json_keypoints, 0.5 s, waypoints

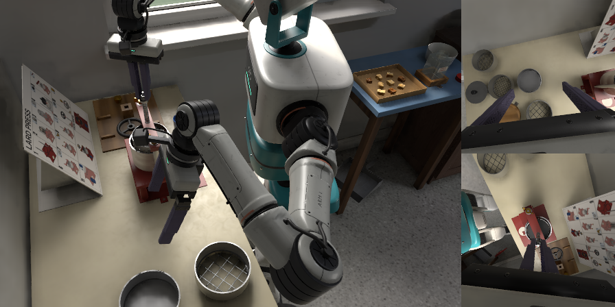R 430 -80 327, -1 0 -100, 97 -25 -1, 13. L 369 308 312, 34 7 -94, 21 -98 0, 128. Base. Camera 284 798 997, -8 -69 -72, -100 8 4
{"right": {"points": [430.4, -80.0, 447.0, 413.6, -75.4, 327.1, 445.8, -83.8, 326.9]}, "left": {"points": [328.4, 300.0, 424.7, 384.1, 236.0, 312.1, 353.3, 380.8, 311.9]}, "base": [0.0, 0.0, 0.000]}

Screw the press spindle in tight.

{"right": {"points": [430.4, -79.0, 445.6, 428.1, -68.7, 325.7, 433.0, -88.4, 325.6]}, "left": {"points": [328.5, 300.4, 424.6, 384.2, 236.4, 312.0, 353.4, 381.1, 311.7]}, "base": [0.0, 0.1, 0.000]}
